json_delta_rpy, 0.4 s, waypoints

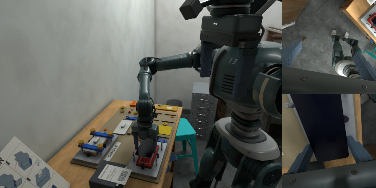R 420 -53 92, 0 1 -100, -87 49 0, 74. L 331 302 525, 0 0 -100, 0 -100 0, 110. Base. Camera 549 628 649, -16 -91 -39, -98 18 -3

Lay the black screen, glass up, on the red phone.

{"right": {"position": {"x": -0.8, "y": 4.8, "z": -24.4}, "rotation": {"roll": 0.2, "pitch": -0.1, "yaw": 0.2}, "grip": 0.66}, "left": {"position": {"x": 0.1, "y": -0.4, "z": -0.3}}, "base": {"forward": -0.3, "left": 0.2, "turn_left": 0.0}}
